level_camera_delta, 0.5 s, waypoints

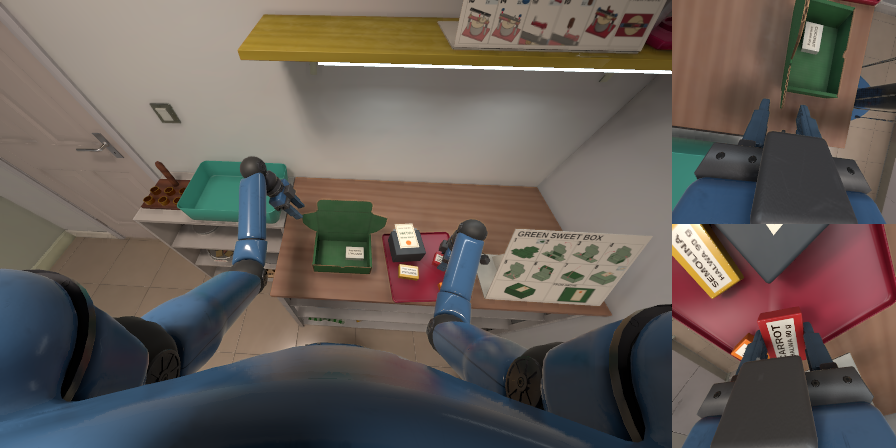R 417 806 359, 1 100 1, 46 -1 89, 52. L -137 662 497, 49 87 -4, -6 -1 -100, 40. Base. Camera 1735, 0 83 55, 100 0 0

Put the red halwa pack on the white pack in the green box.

R406458507506481497499 L500500500 B500500500
